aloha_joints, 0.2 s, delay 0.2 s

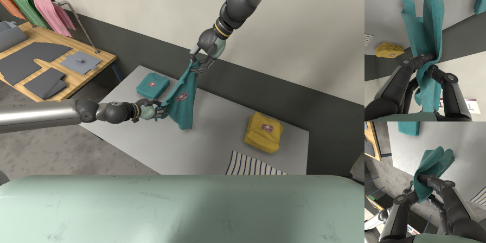R joints 125 32 -120 100 -44 31 -89, 573 -48 1296, 7 45 -89, -18 -87 -46, 0, tips 0 3 140, 23 -6 142, 0 15 150, -23 -7 141. L joints 79 64 -110 130 -9 -24 -33, 498 92 1126, 54 -61 -59, 84 46 28, 0, tips 0 3 143, 23 11 141, 0 -12 149, -23 10 141. Torso joints 936. Base. Head 0 60. Camera 122 1 1646, 49 0 -87, 0 -100 0
[1.374, 1.125, -1.927, 2.276, -0.164, -0.425, -0.570, 0.00, 0.000, 0.003, 0.143, 0.023, 0.011, 0.141, 0.000, -0.012, 0.149, -0.023, 0.010, 0.141, 2.178, 0.551, -2.092, 1.744, -0.771, 0.547, -1.560, 0.00, 0.000, 0.003, 0.140, 0.023, -0.006, 0.142, 0.000, 0.015, 0.150, -0.023, -0.007, 0.141, 0.936, 0.000, 0.000, 0.000, 0.001, 1.050]

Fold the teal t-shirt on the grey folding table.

[1.594, 1.114, -1.916, 2.347, -0.503, -0.535, -0.320, 0.00, 0.000, -0.017, 0.131, 0.023, 0.012, 0.141, 0.000, 0.010, 0.140, -0.023, 0.012, 0.140, 2.131, 0.601, -2.041, 1.782, -0.758, 0.388, -1.305, 0.00, 0.000, 0.014, 0.133, 0.023, -0.006, 0.141, 0.000, -0.008, 0.140, -0.023, -0.007, 0.141, 0.937, 0.000, 0.000, 0.000, 0.002, 1.047]
